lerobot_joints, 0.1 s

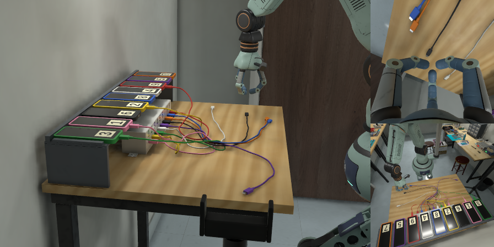R joints 34 17 112 5 41 -40, 352 -257 84, 0 -6 -100, 100 5 0, 15, tips 0 -15 133, 14 8 132, -13 8 132. Torso joints 198. Base. Camera 321 1302 474, 15 -94 -31, -99 -16 1
{"j1.pos": 33.6, "j2.pos": 16.8, "j3.pos": 111.7, "j4.pos": 4.9, "j5.pos": 41.0, "j6.pos": -39.9, "grip.pos": 11, "thumb_x.pos": 0.0, "thumb_y.pos": -15.4, "thumb_z.pos": 132.6, "index_x.pos": 13.7, "index_y.pos": 8.3, "index_z.pos": 132.4, "middle_x.pos": -13.3, "middle_y.pos": 8.0, "middle_z.pos": 132.4, "t1.pos": 197.7, "forward.pos": 0.0, "left.pos": 0.0, "turn_left.pos": 0.0}

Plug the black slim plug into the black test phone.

{"j1.pos": 33.4, "j2.pos": 17.2, "j3.pos": 112.1, "j4.pos": 4.9, "j5.pos": 40.2, "j6.pos": -39.7, "grip.pos": 11, "thumb_x.pos": 0.0, "thumb_y.pos": -15.3, "thumb_z.pos": 132.6, "index_x.pos": 13.5, "index_y.pos": 8.2, "index_z.pos": 132.2, "middle_x.pos": -13.6, "middle_y.pos": 7.8, "middle_z.pos": 132.4, "t1.pos": 197.7, "forward.pos": 0.0, "left.pos": 0.0, "turn_left.pos": 0.0}
